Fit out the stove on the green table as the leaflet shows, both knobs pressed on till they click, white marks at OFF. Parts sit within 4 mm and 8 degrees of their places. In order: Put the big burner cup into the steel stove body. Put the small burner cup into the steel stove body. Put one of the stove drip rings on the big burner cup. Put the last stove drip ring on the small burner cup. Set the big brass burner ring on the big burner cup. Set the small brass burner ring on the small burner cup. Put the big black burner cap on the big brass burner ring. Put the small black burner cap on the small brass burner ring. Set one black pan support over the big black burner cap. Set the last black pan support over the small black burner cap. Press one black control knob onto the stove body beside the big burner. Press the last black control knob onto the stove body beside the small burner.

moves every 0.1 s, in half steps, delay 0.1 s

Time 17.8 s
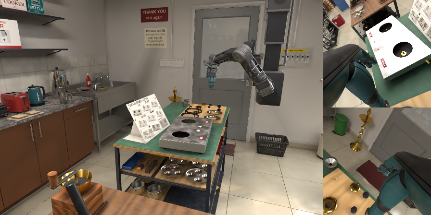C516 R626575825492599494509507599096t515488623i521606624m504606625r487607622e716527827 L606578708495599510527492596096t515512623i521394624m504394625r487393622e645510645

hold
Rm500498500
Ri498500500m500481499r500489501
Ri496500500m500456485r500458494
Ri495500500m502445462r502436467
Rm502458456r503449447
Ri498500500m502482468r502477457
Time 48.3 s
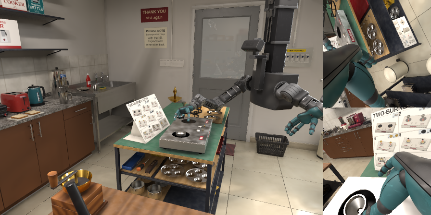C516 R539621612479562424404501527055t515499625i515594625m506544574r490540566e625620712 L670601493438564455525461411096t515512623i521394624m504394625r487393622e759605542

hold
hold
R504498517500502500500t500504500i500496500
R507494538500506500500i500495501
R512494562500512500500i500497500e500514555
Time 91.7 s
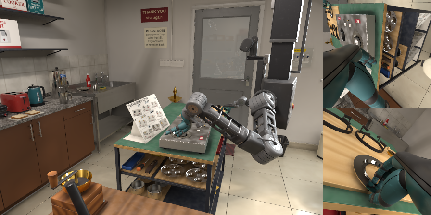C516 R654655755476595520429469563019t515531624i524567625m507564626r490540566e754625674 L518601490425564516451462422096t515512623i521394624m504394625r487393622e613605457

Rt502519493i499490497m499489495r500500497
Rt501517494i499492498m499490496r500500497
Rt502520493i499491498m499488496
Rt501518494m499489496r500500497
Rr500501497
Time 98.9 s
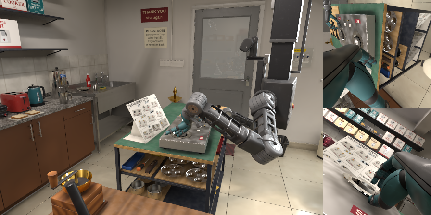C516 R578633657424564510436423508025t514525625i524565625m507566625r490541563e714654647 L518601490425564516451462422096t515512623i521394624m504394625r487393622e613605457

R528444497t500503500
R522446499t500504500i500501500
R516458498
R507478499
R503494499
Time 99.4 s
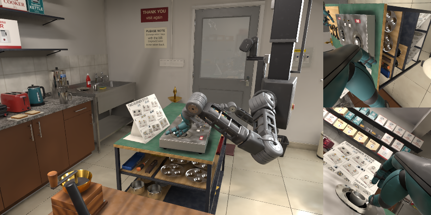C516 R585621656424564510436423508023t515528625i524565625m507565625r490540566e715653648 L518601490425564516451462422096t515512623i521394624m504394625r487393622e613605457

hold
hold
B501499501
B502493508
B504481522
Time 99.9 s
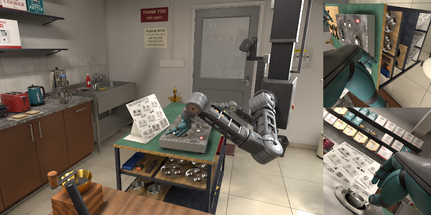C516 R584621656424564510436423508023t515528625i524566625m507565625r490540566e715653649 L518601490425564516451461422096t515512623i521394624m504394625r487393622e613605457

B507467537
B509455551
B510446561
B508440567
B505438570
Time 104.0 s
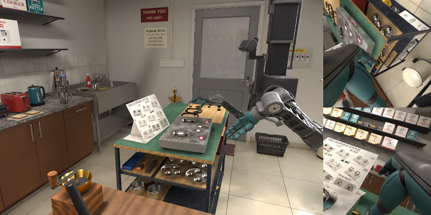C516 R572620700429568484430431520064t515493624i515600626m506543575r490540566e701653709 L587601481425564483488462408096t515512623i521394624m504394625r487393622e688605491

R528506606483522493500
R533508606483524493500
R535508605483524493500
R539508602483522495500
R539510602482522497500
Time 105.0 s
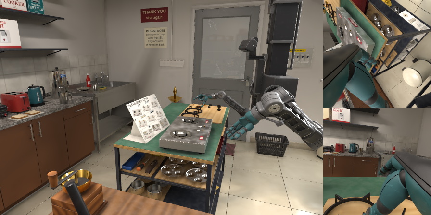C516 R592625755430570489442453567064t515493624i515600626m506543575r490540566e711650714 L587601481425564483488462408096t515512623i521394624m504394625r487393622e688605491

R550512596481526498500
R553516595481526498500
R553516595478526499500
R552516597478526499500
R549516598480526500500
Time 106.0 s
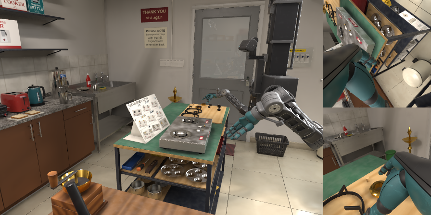C516 R619635810425566495483488598064t515493624i515600626m506543575r490540566e707647724 L587601481425564483488462408096t515512623i521394624m504394625r487393622e688605491

R526522581484522502500
R519516561488516502500
R512512542493512501500
R508506523
hold
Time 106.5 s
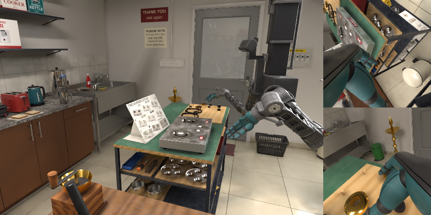C516 R624639826423564497496499600063t515493624i515600626m506543575r490540566e703644729 L587601481425564483488462408096t515512623i521394624m504394625r487393622e688605491

R500500500500500500500
hold
R496502498
R489508495
R475516492
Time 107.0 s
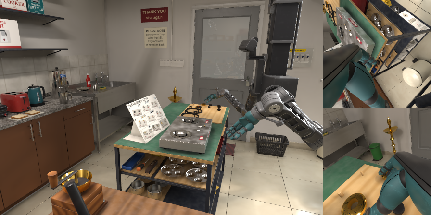C516 R624639827423564498497500600063t515493624i515600626m506543575r490540566e702644729 L587601481425564483488462408096t515512623i521394624m504394625r487393622e688605491

R461526490
R451534487
R449536487
R452534486
R463528490
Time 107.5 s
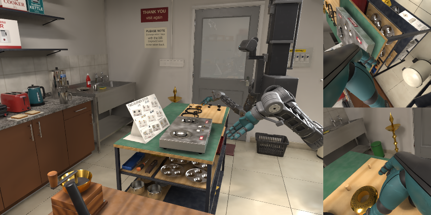C516 R612648824423564498497500600063t515493624i515600626m506543575r490540566e696646727 L587601481425564483488461409096t515512623i521394624m504394625r487393622e688605491

R472522494
R479518498
R481518498
R481516498
R483514499
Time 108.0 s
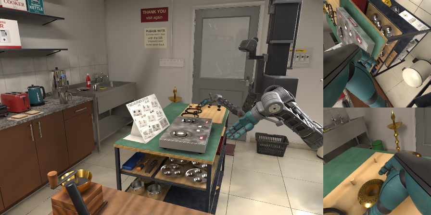C516 R606653823423564498497500600063t515493624i515600626m506543575r490540566e693646726 L587601481425564483488462409096t515512623i521394624m504394625r487393622e688605491

R491508500
R497504501
hold
hold
Rt500513501i500490500
hold
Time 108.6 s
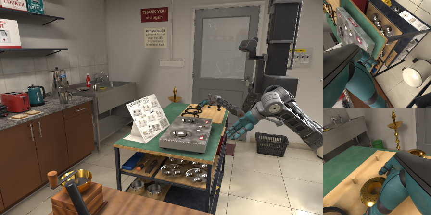C516 R604654823423564498497500600063t515493624i515599626m506543575r490540566e691646726 L587601481425564483488462408096t515512623i521394624m504394625r487393622e688605491

Rt500512500i500491499
Rt500509499i500491499
Rt500502500i500501500
Rt501506500i501492501m500500498r500500499
Rt501516500i501483500m500500497r500500497
Rt501522499i502476499
Rm501500497r500500497
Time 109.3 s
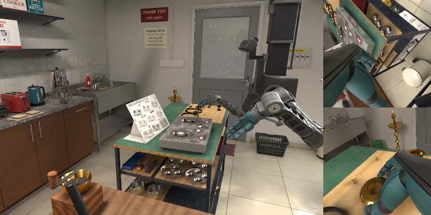C516 R604654823423564498497500600044t515507625i515588626m506544573r490540565e691646726 L587601481425564483488462408096t515512623i521394624m504394625r487393622e688605491

Rt501523498i502476498m501500497r500500497
R500490500m500500497r500500497
R500472500m500500497r500500497
R497450497500500500500m500500497r500501497
R494434489500498500500
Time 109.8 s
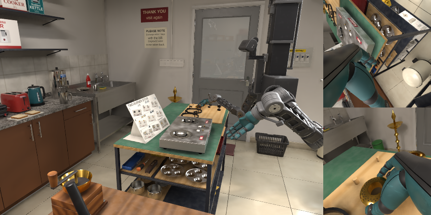C516 R604650822424564498497500600043t513508625i515588626m506544567r490540559e691645727 L587601481425564483488461409096t515512623i521394624m504394625r487393622e688605491

R489424471500494500500t504523498m500500497r500501498
R483422449500490500500e502498505
R476420431500488500500m500501497r500501498e501498503
R471416420500486500500
R469414415499484502500
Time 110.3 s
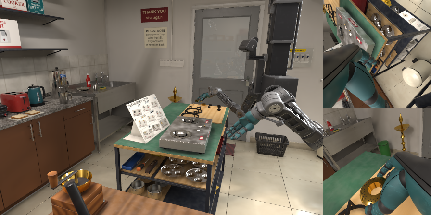C516 R600631810424565493490500600043t514508625i515588626m507544564r490542557e691645727 L587601481425564483488461409096t515512623i521394624m504394625r487393622e688605491

R468418412499482502500t504523498i501476498r500501499
R468424408498482499500
R465430404500482500500
R465440400500480500500
R463448395500480500500
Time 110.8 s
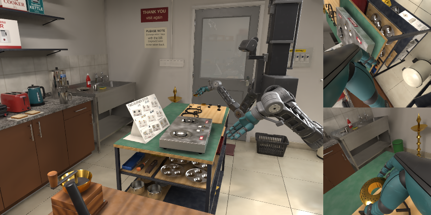C516 R591610782426565480473500596044t515507625i514587626m507545563r490543555e685644728 L587601481425564483488461409096t515512623i521394624m504394625r487393622e688605491

R462456392498480499500e476496500
R461464389497478501500e477496497
R461470389499478502500
R462472387500478500500
R462474387500478500500
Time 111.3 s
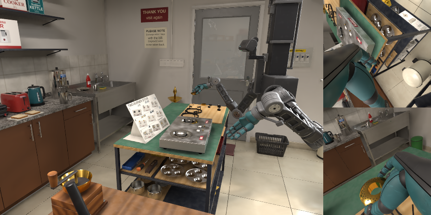C516 R581602755431564467457500590044t515507625i514587626m507545563r490543555e679643727 L587601481425564483488461409096t515512623i521394624m504394625r487393622e688605491

R462476387500478500500
R460480387500478500500
R460482385497478501500
R460484385497478501500
R460486385500480500500
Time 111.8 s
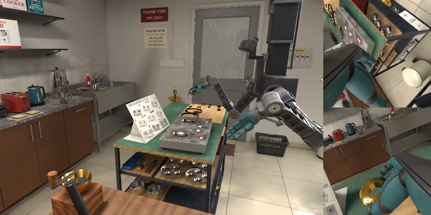C516 R571597724439564454441500580044t515507625i514587626m507545563r490543555e669642722 L587601481425564483488461409096t515512623i521394624m504394625r487393622e688605491

R458488386500480500500
R459490384500478500500
R460494385499478502500
R460498385499478502500e463488471
R460500385500478500500e466480494
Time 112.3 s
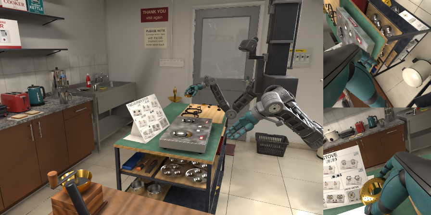C516 R560595693448564444426500568044t515507625i514587626m507545563r490543555e657639714 L587601481425564483488461409096t515512623i521394624m504394625r487393622e688605491

R459504384500480500500e467478496
R460510387499480502500t502523498e467476501
R460518385497478501500e469480491
R462526387498478499500e470476494
R461532389498480499500e469474495
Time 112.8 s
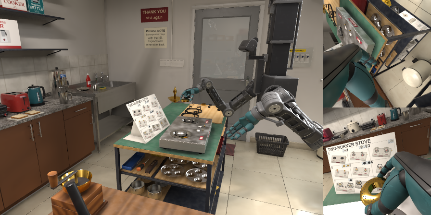C516 R549599659462564434414500550044t514507625i514587626m507545563r490543555e646632711 L587601481425564483488461409096t515512623i521394624m504394625r487393622e688605491

R461542394499480502500e470472500
R463548395499480502500e470468500
R464554397500482500500e468464499
R464560402498484499500e466462494
R468562412497484501500e472476479
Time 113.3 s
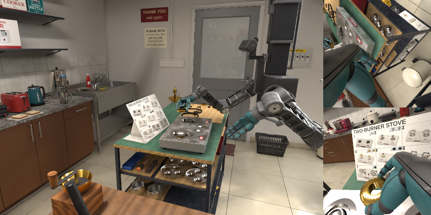C516 R539612630474565428406500535044t514507625i514588626m507545563r490543555e637623710 L587601481425564483488461409096t515512623i521394624m504394625r487393622e688605491

R472558425497486501500e483490464
R478548440500488500500
R483532458500492500500
R491518476
hold
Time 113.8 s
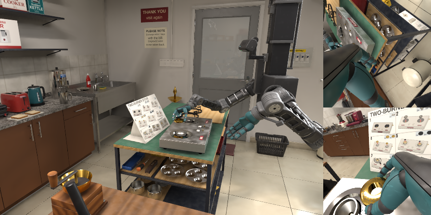C516 R534623616480565426403501526044t514508625i514588626m507545563r490543555e634621703 L587601481425564483488461409096t515512623i521394624m504394625r487393622e688605491

hold
hold
R497498501
hold
hold
hold
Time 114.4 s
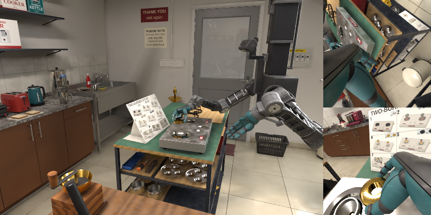C516 R534624615480564426403500526044t514507625i514588626m507545563r490543555e634622701 L587601481425564483488462408096t515512623i521394624m504394625r487393622e688605491

R502502486
R503506468
R506510446
R507512433
R507512423e489492454
R507514424e483478464
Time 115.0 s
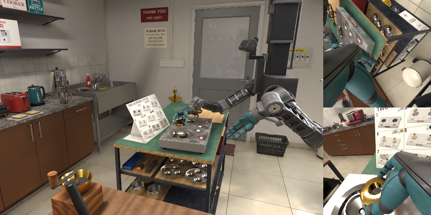C516 R535627603480564426403501526044t514508625i514588626m507545563r490543555e633622692 L587601481425564483488461409096t515512623i521394624m504394625r487393622e688605491

R506516441499500502500e484476478
R504522460e487480490
R502522481e492488499
R500518496e494492504
R499514502e496492509
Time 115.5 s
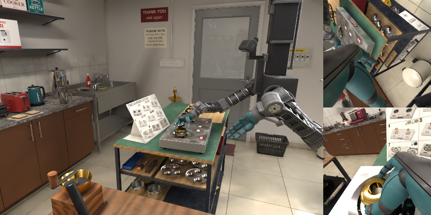C516 R536632591480564426403500526044t514507625i514588626m507545563r490543555e630618688 L587601481425564483488462409096t515512623i521394624m504394625r487393622e688605491

R499510502e494492508
R499504502
hold
hold
hold
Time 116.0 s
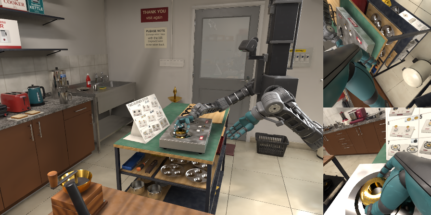C516 R536634592480564426404500526044t514508625i514588626m507545563r490543555e629616690 L587601481425564483488462408096t515512623i521394624m504394625r487393622e688605491

R500498500
Rt502518499i502482499e493488506
Rt501506500i501494500
Rt500499500i500501500
Rt500497500i499503500
Rt501495500i500504500
Rt501493500i500505500m500499505r500498505
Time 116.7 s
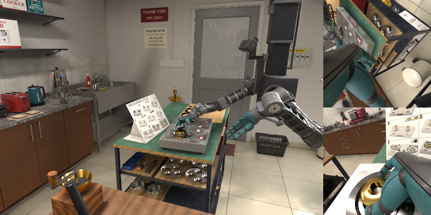C516 R536634591480564426403500526047t514506625i514590626m507545563r490543555e628615691 L587601481425564483488462409096t515512623i521394624m504394625r487393622e688605491

Ri501503500m500498507r500497506
Rm500499509r500497507
R501500503t500497500i500502500r500500506
R503488512m500501504
R506474527i500502500r500501503
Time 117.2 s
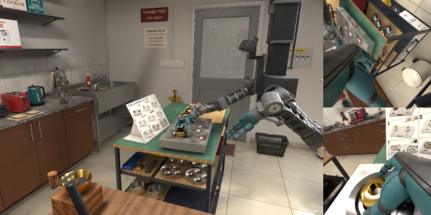C516 R537634592480564426403500526057t515498625i515596626m507543572r490540564e628615692 L587601481425564483488462409096t515512623i521394624m504394625r487393622e688605491

R506464542
R506458551
R506454561
R504454567m500500501e502482562
R501462557
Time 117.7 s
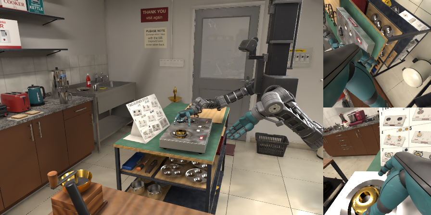C516 R538624603480564426404500526058t515497625i515597626m507544574r490541566e629614702 L587601481425564483488462408096t515512623i521394624m504394625r487393622e688605491

R502472540
R503486519
hold
hold
hold
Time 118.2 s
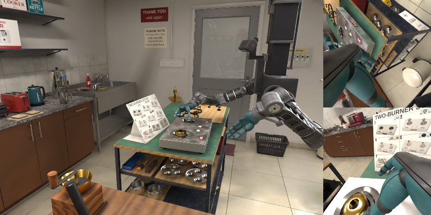C516 R539618612480564426403500526058t515497625i515597626m507544575r490541566e629611710 L587601481425564483488462408096t515512623i521394624m504394625r487393622e688605491

Re504512491
Re514538473
Re523556458
Re527558448
Re527552442
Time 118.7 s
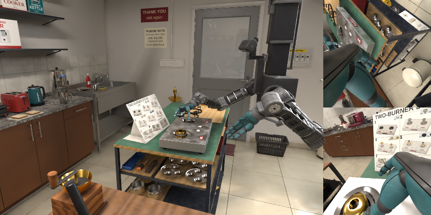C516 R539618612480564426403500526058t515497625i515597626m507544575r490541566e632618705 L587601481425564483488462409096t515512623i521394624m504394625r487393622e688605491

R498500499e530548437
Re529544432
R501500498e531538428
Re532530427
Re523518447
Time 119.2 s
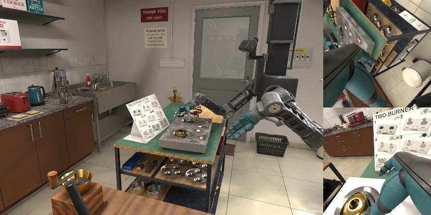C516 R539618612480564426403500526058t515497625i515597626m507544575r490541566e640630688 L587601481425564483488462409096t515512623i521394624m504394625r487393622e688605491

hold
hold
hold
hold
R508498517500504500500t500503500i500496500e503504519
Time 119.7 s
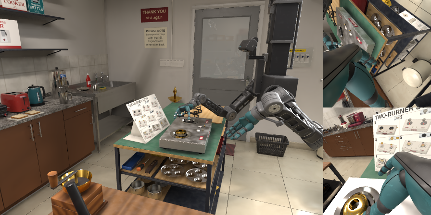C516 R539618612480564426403500526058t515497625i515597626m507544575r490541566e642632681 L587601481425564483488462408096t515512623i521394624m504394625r487393622e688605491

R515498535500510500500t500504500e505508544
R525498559500516500500t500499500i500501500e507510575
R532494577500522500500t500506501i500495501m500500499r500500499e510506598
R539494591500526500500t500501500i500499500m499500500r500499500e520506596
R540494598500528500500t501508501i501492501m500500499r500500499e534516572
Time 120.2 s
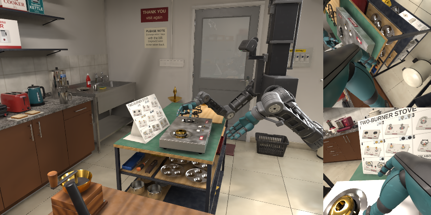C516 R545617629468564430409499542051t515502625i515591626m506544574r490540566e646635701 L587601481425564483488462408096t515512623i521394624m504394625r487393622e688605491

R540498600500530500500t501514500i501486500m500500497r500500497e543522551
R540498600500530500500t501522499i501478499e546522544
R537498601500530500500t501519498i501482498m500500497r500500497e545520541
R534498604498530499500t499486499i499515499m500500503r500500503e546516540
R533500606499530497500
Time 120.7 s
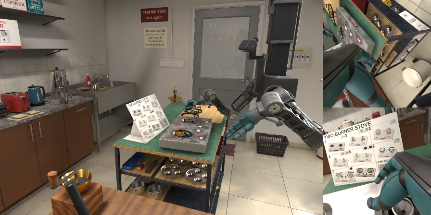C516 R554617653451563440422500563019t516523624i516570625m506544571r490540562e656639711 L587601481425564483488462408096t515512623i521394624m504394625r487393622e688605491

R531502605501530498500t499481500m500500503
R529504604502530501500
R529504604500530500500e544506534
R527504603500530500500e541502535
R525504604500530500500e541502531
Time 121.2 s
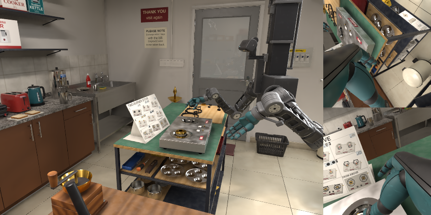C516 R563617684436563457444500583052t515501625i515593625m506544574r490540566e670642723 L587601481425564483488462408096t515512623i521394624m504394625r487393622e688605491

R525506603500530500500e543502527
R528508601500532500500e544500525
R530508602502532501500e544500525
R532508601503530499500e542498523
R535508600501530498500e543498521
